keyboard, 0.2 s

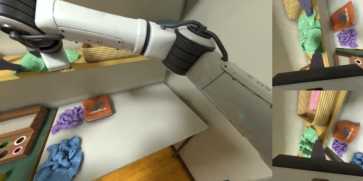R -293 149 365, -43 58 69, 31 81 -49, 0. L -445 148 309, -20 58 79, 14 82 -56, 0. Base. Head -12 40. Camera 1377, 0 64 77, 100 0 0

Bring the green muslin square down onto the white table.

R> d3 s7 L> d2 s6
